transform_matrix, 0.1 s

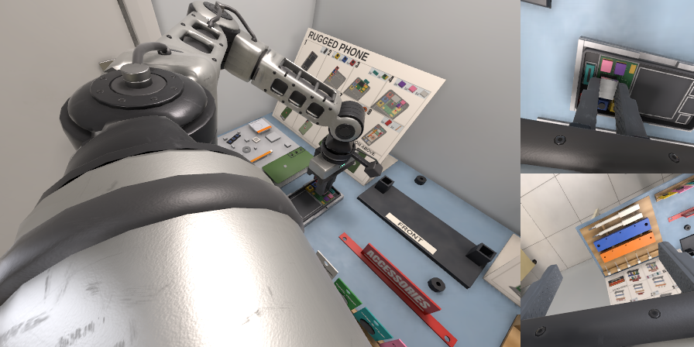R 273 -297 521, 0 0 -100, 0 100 0, 110. L 367 331 38, 0 0 -100, -98 -21 0, 18. Base. Head 66 49. Camera 71 71 506, 26 60 -76, 92 -40 0
right matrix: -1.000 0.001 0.000 0.273 0.001 1.000 0.000 -0.297 0.000 0.000 -1.000 0.521; gripper: 0.110
left matrix: 0.211 -0.977 0.004 0.367 -0.977 -0.211 -0.001 0.331 0.002 -0.003 -1.000 0.038; gripper: 0.018
base: 0.000 0.000 0.000
head: 1.158 0.857

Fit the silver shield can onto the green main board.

right matrix: -1.000 0.001 0.000 0.273 0.001 1.000 0.000 -0.296 0.000 0.000 -1.000 0.521
left matrix: 0.211 -0.977 0.004 0.367 -0.977 -0.211 0.000 0.331 0.001 -0.004 -1.000 0.035; gripper: 0.015
head: 1.156 0.856
